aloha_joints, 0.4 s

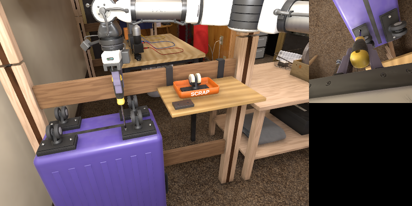R joints 43 93 -87 61 -89 94 -1, 877 -140 849, 0 0 -100, 33 -94 0, 32. Torso joints 542. Base. Camera 568 364 1101, 32 -82 -48, -94 -32 -7
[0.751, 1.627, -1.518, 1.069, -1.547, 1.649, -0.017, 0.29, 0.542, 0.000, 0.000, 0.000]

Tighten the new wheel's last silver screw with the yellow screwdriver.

[0.744, 1.623, -1.513, 1.072, -1.552, 1.653, 0.959, 0.22, 0.541, 0.000, 0.000, 0.000]
